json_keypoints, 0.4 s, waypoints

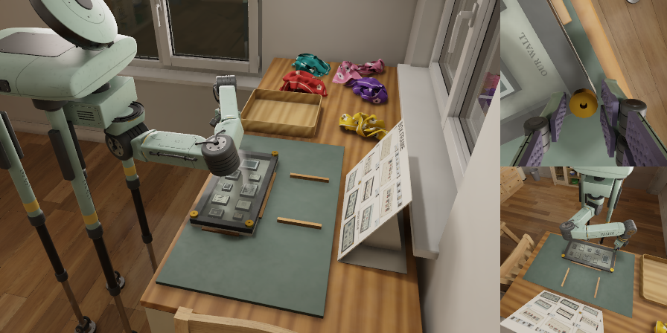R 483 261 69, 0 0 -100, -90 44 0, 32. Base. Camera 909 -988 922, -22 78 -59, 97 26 -2
{"arm": {"points": [483.5, 261.3, 189.0, 507.0, 249.4, 69.0, 459.9, 272.7, 69.0]}, "base": [0.0, 0.0, 0.000]}

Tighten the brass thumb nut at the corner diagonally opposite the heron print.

{"arm": {"points": [483.4, 261.5, 188.9, 501.6, 256.3, 68.9, 465.4, 266.2, 68.9]}}
